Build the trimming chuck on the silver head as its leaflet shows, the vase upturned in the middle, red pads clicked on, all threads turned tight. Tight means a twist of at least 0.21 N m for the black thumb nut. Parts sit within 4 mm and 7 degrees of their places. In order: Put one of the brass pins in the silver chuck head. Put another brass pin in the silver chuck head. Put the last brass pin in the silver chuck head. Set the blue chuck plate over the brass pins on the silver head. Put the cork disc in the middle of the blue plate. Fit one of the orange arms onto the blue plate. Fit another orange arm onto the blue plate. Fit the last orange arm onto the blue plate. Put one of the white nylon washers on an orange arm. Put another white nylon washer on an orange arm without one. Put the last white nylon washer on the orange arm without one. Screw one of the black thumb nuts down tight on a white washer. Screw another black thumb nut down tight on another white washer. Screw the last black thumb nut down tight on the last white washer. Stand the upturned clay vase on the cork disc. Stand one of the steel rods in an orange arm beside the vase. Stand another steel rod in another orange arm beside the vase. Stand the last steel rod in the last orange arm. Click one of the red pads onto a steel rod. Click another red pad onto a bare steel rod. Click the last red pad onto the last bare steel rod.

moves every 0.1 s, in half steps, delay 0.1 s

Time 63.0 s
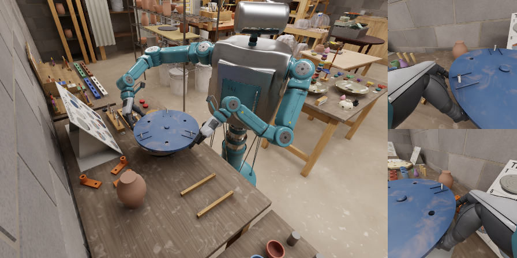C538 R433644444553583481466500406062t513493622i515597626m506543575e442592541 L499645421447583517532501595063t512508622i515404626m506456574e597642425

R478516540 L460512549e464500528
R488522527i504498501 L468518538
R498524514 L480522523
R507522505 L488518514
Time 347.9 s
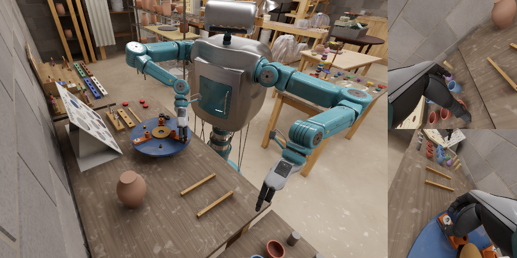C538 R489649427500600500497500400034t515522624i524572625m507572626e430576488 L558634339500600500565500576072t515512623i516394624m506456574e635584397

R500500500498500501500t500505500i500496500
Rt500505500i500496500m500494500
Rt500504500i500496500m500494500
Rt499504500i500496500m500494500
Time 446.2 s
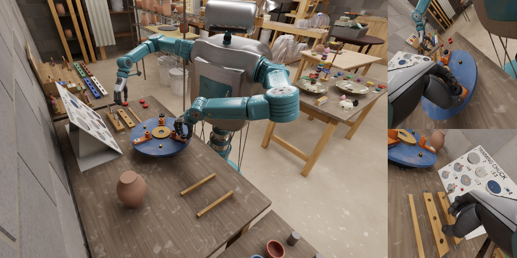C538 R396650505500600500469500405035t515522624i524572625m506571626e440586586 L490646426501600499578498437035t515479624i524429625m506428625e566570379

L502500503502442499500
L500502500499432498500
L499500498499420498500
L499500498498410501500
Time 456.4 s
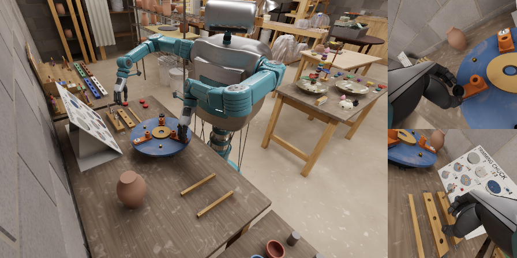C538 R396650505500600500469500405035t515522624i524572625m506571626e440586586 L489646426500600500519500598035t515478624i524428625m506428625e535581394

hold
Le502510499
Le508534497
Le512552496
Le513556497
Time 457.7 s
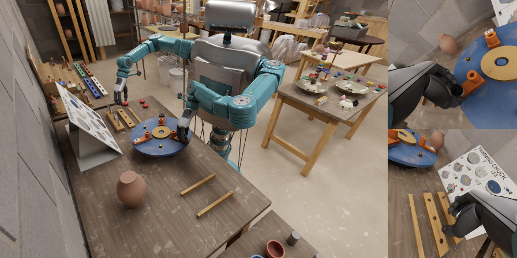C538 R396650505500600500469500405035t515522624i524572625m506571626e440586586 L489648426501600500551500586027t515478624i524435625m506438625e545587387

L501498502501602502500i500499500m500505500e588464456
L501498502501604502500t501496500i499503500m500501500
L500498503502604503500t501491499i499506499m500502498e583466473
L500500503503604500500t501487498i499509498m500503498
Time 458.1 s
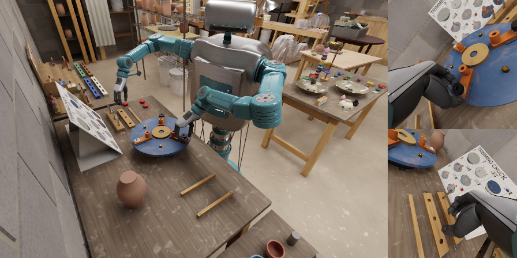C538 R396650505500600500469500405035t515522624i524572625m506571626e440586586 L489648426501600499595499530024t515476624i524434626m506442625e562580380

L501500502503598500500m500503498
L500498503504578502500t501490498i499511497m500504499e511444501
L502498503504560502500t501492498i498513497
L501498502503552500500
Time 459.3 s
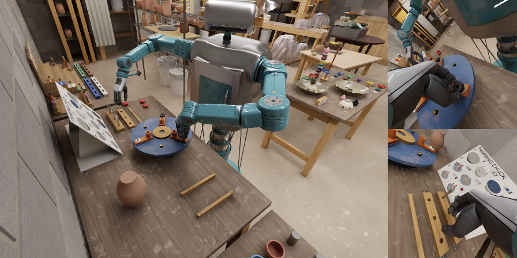C538 R396650505500600500469500405035t515522624i524572625m506571626e440586586 L488648426499600499525500403016t515469623i524432627m506444624e556587382

L510500497500606497500e417504540
L511500494499606498500i498514496m499506498e416500546
L513500490499606498500t503496499i498514496e421496549
L511502489496604498500i498515495e428484551
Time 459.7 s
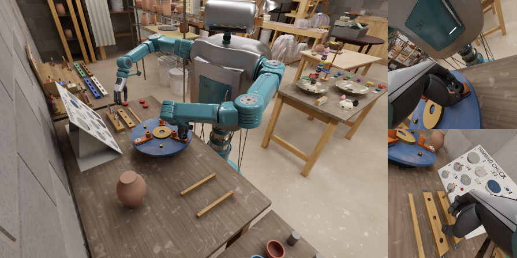C538 R396650505500600500469500405035t515522624i524572625m506571626e440586586 L488648428498600502452501412016t513469623i524432627m506443625e539587391

L510500487496590498500t503493499i498513497m500504498e443482544
L509500485496570498500t504492498e462488532
L508500484496542498500t504492498
L505500483495518497500
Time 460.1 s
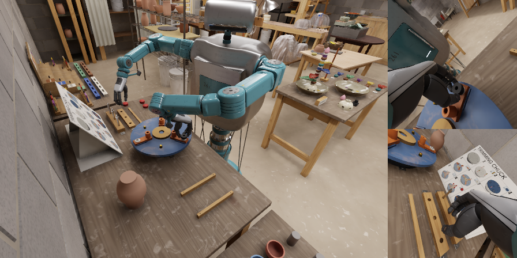C538 R396650505500600500469500405035t515522624i524572625m506571626e440585586 L489648428499600502411500454016t511470623i524434627m505443624e530585398

hold
hold
hold
L500500497500500500500
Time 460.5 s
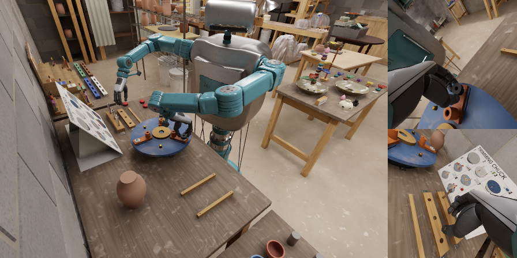C538 R396650505500600500469500405035t515522624i524572625m506571626e440585586 L489648428500600501409500457016t510470623i524435627m505443624e529585399

hold
hold
hold
hold
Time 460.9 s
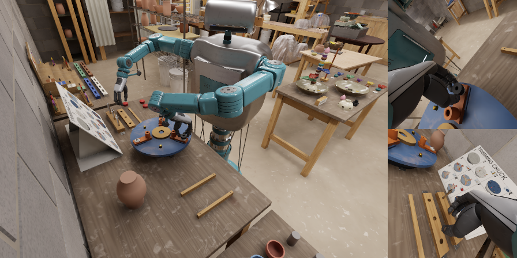C538 R396650505500600500469500405035t515522624i524572625m506571626e440585586 L488648428499600502409500458016t511470623i524435627m505444624e530585399

L500500500500500500500
hold
hold
L500500497
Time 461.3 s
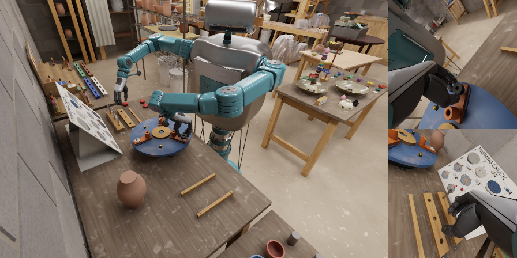C538 R396650505500600500469500405035t515522624i524572625m506571626e440585586 L488648429498600502409499458016t512470623i524435627m506444624e530585399

L500500500500500500500
Lt503491498
hold
hold
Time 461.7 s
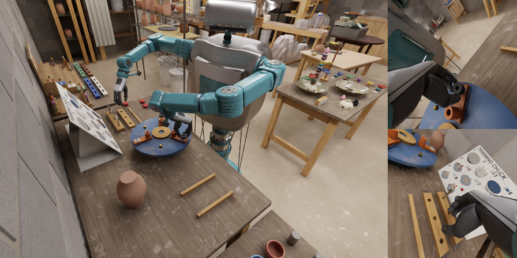C538 R396650505500600500469500405035t515522624i524572625m506571626e440585586 L488648429498600503409499458016t512470623i524435627m506445624e530585399

L504500489498496497500t501494499i499508498m500501500
L505498481495490494500t500498500i500503500
L506494482495478494500t501500500i500499500m500499500
L506492485496464495500t502501500i500499500
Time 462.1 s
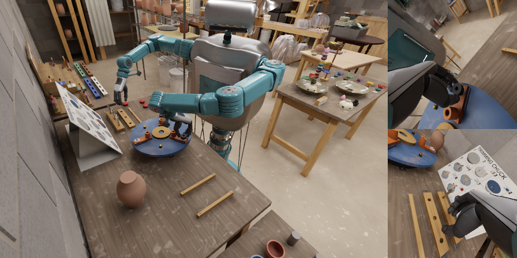C538 R396650505500600500469500405035t515522624i524572625m506571626e440585586 L489647428499600501412500452018t509471623i524434627m505442625e531585398

L504492486498442497500t503502500i500498500m500500499e533498471
L505494491498422497500t503502500i500498500m500501498e548498460
L505496493499406496500t503505500i499494499m500498498e564500452
L503498495500398497500t503508501m501493498e573500450
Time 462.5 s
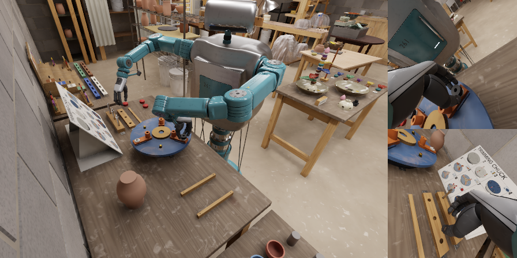C538 R396650505500600500469500405035t515522624i524572625m506571626e440586586 L489647426500600500448500415028t512475624i524431627m505434626e540585390

L502496496500396497500t503506501m502493498
L502496499500396497500t502502500i500499499m502495498
L500498500502394499500t501498500i501501500m501497499e584482464
L501498502503396498500m500500501
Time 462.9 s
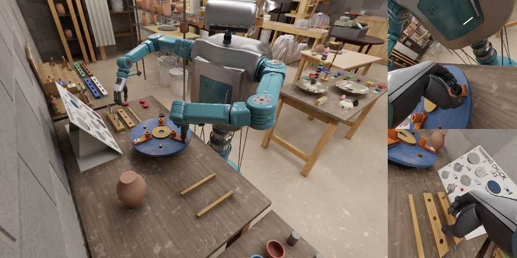C538 R396650505500600500469500405035t515522624i524572625m506571626e440585586 L489647425500600499521499402038t515480624i524428626m507427624e557583381

L501498504503406498500i500501500m500502501
L500500503502416499500e532440492
L500498503502426499500
L500498503503436500500
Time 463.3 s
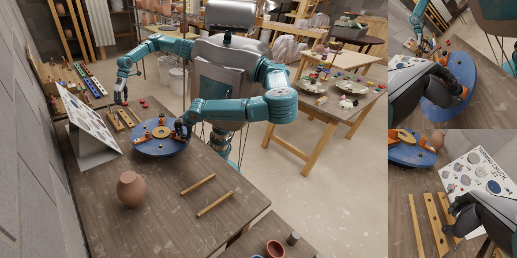C538 R396650505500600500469500405035t515522624i524572625m506571626e440586586 L489647426501600499574499433035t515478624i524428626m507429625e565572379

L501500502503446500500e490440513
L502500503502450499500
L502500503500444497500
L500500500499430498500
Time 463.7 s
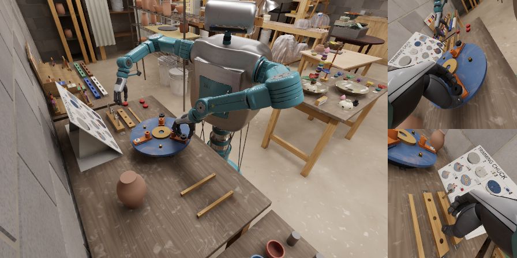C538 R396650505500600500469500405035t515522624i524572625m506571626e440586586 L490647426501600500594499467035t515478624i524428626m507429625e565566380

L499500498499416498500
L498500497500406500500
L497500500498400501500
L499500498497396500500e420532527
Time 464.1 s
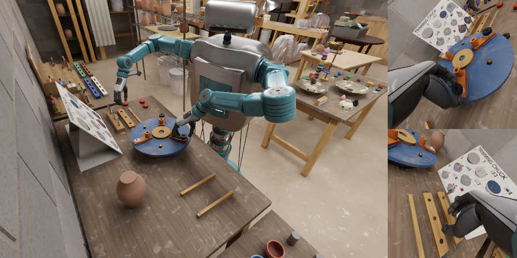C538 R396650505500600500469500405035t515522624i524572625m506571626e440586586 L490646426501600501595499531035t515478624i524428626m507429625e560578380

L500500500499396498500
L500502500499396498500e407528547
L500504500498398497500
L498502501498414497500e427514547
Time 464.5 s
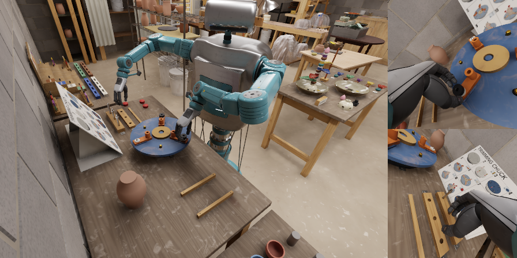C538 R396650505500600500469500405035t515522624i524572625m506571626e440585586 L489646426499600501548500588035t515478624i524428626m507429625e543584388

L501500502499434496500e446486538
L501500502499460498500
L501500502
hold
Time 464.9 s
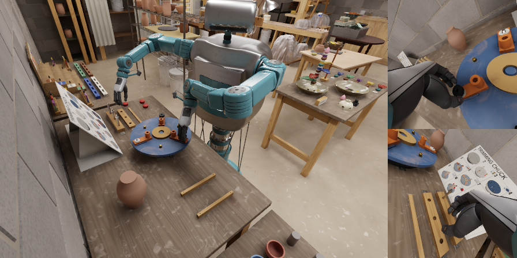C538 R396650505500600500469500405035t515522624i524572625m506571626e440585586 L489646426500600500518500598035t515478624i524428626m507429625e535583394

hold
hold
Le500508500
Le503524500
Lt500499500i500502500e508536497
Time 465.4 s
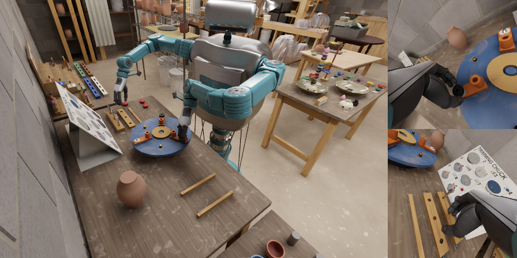C538 R396650505500600500469500405035t515522624i524572625m506571626e440586586 L489646426500600500518500598035t515478624i524428626m507429625e536585393

L500504500500502497500t500495500i500506500m499504500
L498510501500504497500
L498508501500512500500t500496500i500506500m500504500
L500506500500524500500t500501500i500506500m500504500
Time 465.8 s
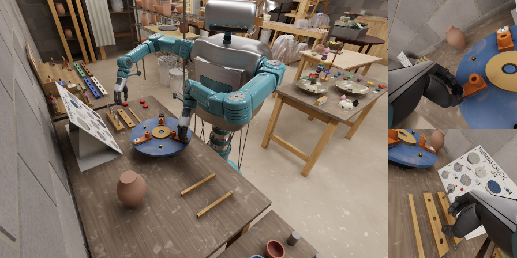C538 R396650505500600500469500405035t515522624i524572625m506571626e440586586 L489647426501600500522500597027t515475624i524434626m506433625e537588393

L500502500501548502500i500501500m500504501
L500500500501572502500m500504500
L500500500501588502500m500505500
L500498500501598502500m500505500e579466458
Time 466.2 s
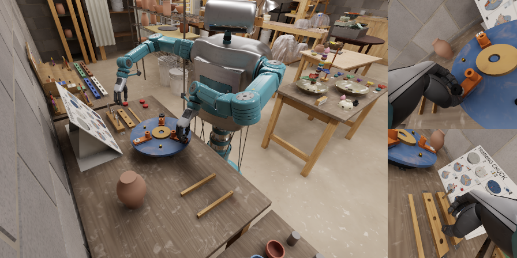C538 R396650505500600500469500405035t515522624i524572625m506571626e440586586 L489648426501600500564499577026t515476624i524434626m506437625e546584386

L501498502501604502500t501495499i500504499m500501499
L500498503502604503500t501490498i499507498m500502498e586466468
L500500503504604502500t501486497i499509497m500504497
L501500502503604500500e550450489
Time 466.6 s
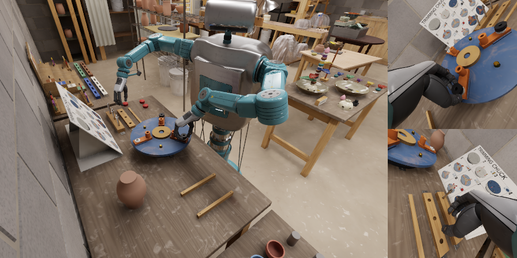C538 R396650505500600500469500405035t515522624i524572625m506571626e440585586 L489648426501600500599499512021t515473624i524435626m506439624e563576380

L501498502501586502500i499510498
L498496501502562503500
L498498501503548500500t500490498m500505499e484444512
L500498500503544500500
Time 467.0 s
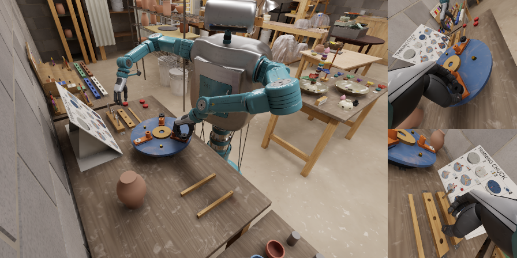C538 R396650505500600500469500405035t515522624i524572625m506571626e440585586 L489648426501600500592499461020t515472624i525434626m506439625e564566381

L499498498500544500500e486476508
L499498498500546500500e505538491
L502498499500552500500e518582481
L502498499500556500500e516590485
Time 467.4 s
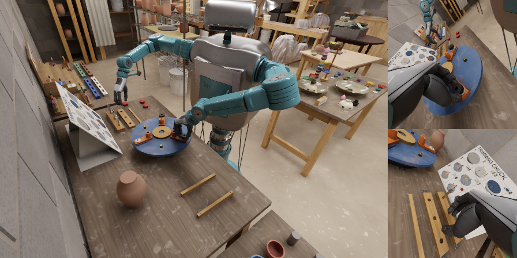C538 R396650505500600500469500405035t515522624i524572625m506571626e440586586 L489648426501600500574499433020t515472624i525434626m507440625e564571380

L502498499500562500500
L503500498500578500500
L503500498500596500500
L503500498501604502500e425528528
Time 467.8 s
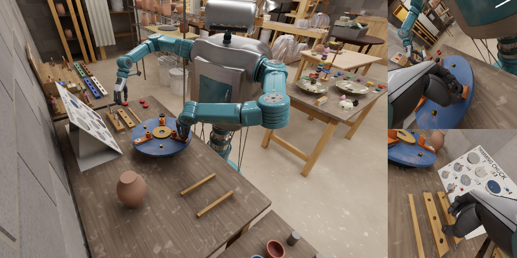C538 R396650505500600500469500405035t515522624i524572625m506571626e440585586 L489648427501600500527500404020t515471624i525433627m506438626e558584381

L503500498500606500500t501491497i498512496
L505500496498606501500
L505500496498606501500e417500550
L505500493497606500500
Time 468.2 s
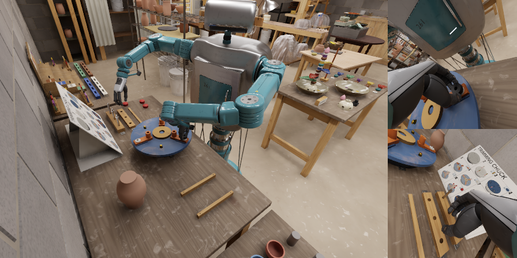C538 R396650505500600500469500405035t515522624i524572625m506571626e440585586 L489648427500600502453502412020t514472624i524434626m506438626e541587390

L504500492496600501500t504491498m500506497e428480551
L501500492496582501500e448480541
L500498490496560501500
L501498489496532498500
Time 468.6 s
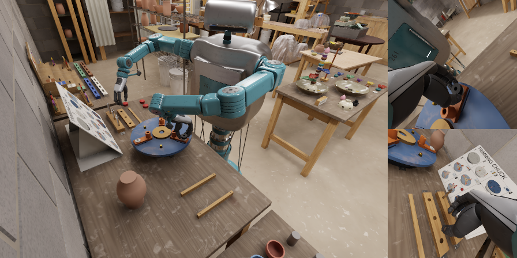C538 R396650505500600500469500405035t515522624i524572625m506571626e440586586 L489648428500600502412501453021t514473624i524435626m506439625e530584398

hold
hold
L502500499500500500500
hold
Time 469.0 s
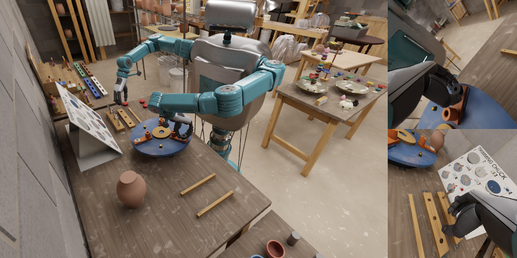C538 R396650505500600500469500405035t515522624i524572625m506571626e440586586 L489648428501600502410502457021t514473624i524435626m506439625e529585399

L500500497t504489497i498509497
hold
hold
L500500500500500500500
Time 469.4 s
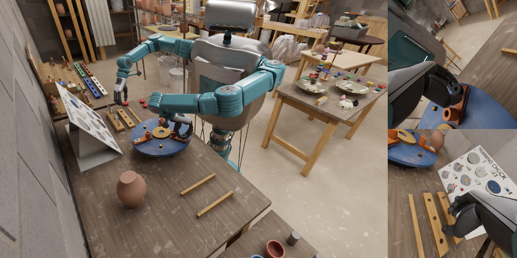C538 R396650505500600500469500405035t515522624i524572625m506571626e440586586 L489648428501600503410502457021t514473624i524435625m507440625e529585399

hold
hold
Li499509498m499503499
L500500497t502493499i499505499m500502500
L501498492494496499500t500499500i500501500m500501500
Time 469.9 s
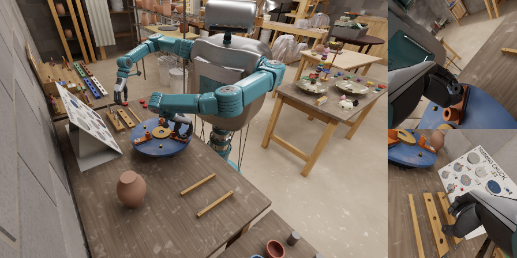C538 R396650505500600500469500405035t515522624i524572625m506571626e440586586 L489648428501600503410502457021t515473624i524435626m506440625e529585399

L501496489494490499500t500501500i500499500m500499500
L503492490494476499500t501502500i500499500m500499499
L502490493497458500500t501502500i500498500m500499499
L501492494499436498500t501502500i500498500m501499499e536498469
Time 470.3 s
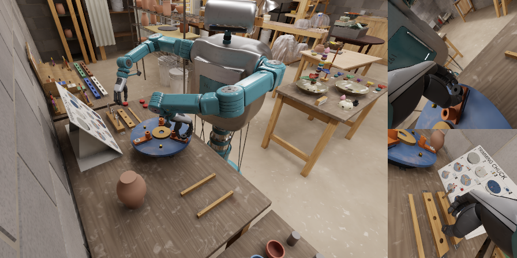C538 R396650505500600500469500405035t515522624i524572625m506571626e440586586 L489647427500600500418500443026t515476624i524433626m506435626e532584396

L500496497499418498500t500504500i500495500m501494499e553498458
L499498498499404498500t500502500m500493499
L499498498500398500500m500493499e577498449
L500498500502396499500m499497500
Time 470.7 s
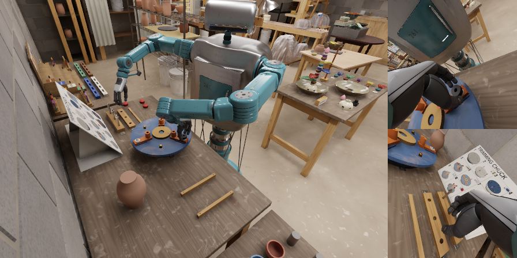C538 R396650505500600500469500405035t515522624i524572625m506571626e440586586 L489646426501600499470499405035t515478624i524429626m507428625e545584387

L500498500502394499500m500500501e586484458
L500500500502394499500
L500498500500400500500
L500498500500410500500e550448486
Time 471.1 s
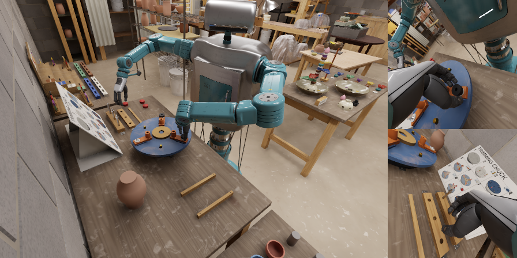C538 R396650505500600500469500405035t515522624i524572625m506571626e440586586 L489646426501600499542499409035t515478624i524428626m507428626e561580380

L498500501500418500500e524424499
L498500501501430502500
L501498502501442502500
L501500502502450499500e499460508
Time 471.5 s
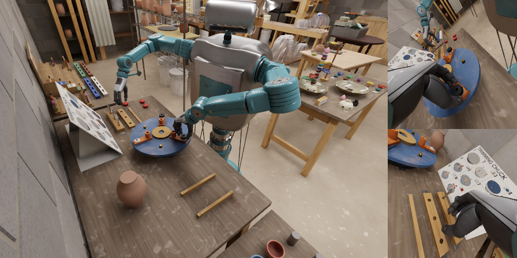C538 R396650505500600500469500405035t515522624i524572625m506571626e440586586 L489646426500600499582499443034t515478624i524428626m507429625e563564381

Re500498500 L502502503503452498500m499499500e509514495
L502502503500444497500e522566483
L500504497499422498500e518590484
L498498494497404500500
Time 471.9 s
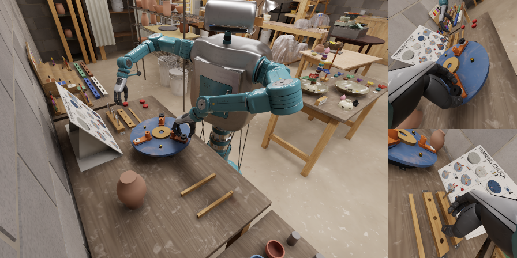C538 R396650505500600500469500405035t515522624i524572625m506571626e440585586 L490647427502600500598498482035t515478624i524428626m506428625e566573379

L498498497498396501500
L497500500497396500500e429540520
L497500500499396498500
L500500500499396498500e405530544
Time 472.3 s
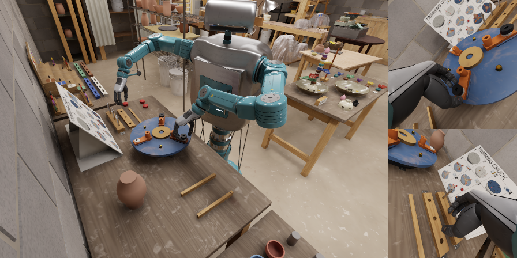C538 R396650505500600500469500405035t515522624i524572625m506571626e440585586 L489646426501600501584499554035t515478624i524428626m506428625e555583382

L501502502498396497500e406524549
L501502502498404497500e411498552
L501502502498420497500e429476546
L500500500498444497500e450472537
